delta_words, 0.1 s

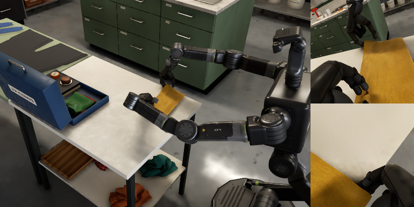R 115 1022 1490, 33 91 -24, -83 40 38, 28, tips 15 25 124, 24 69 125, 6 68 125, -10 40 66, -21 39 59. L 7 1024 1276, 29 93 21, -12 26 -96, 33, tips 16 -24 124, 24 -71 125, 7 -71 125, -10 -40 66, -22 -39 59. Base. Camera 1044, 2 61 79, 100 -3 0

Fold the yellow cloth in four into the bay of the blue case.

R left 5 away 3 tipaway 0 open 1t500500500i500502500m500500500r500500501l500500500 L left 5 down 5 away 4 tipaway 0 open 7t496507501i500500500m500500500r500500500l500500500 B500500500
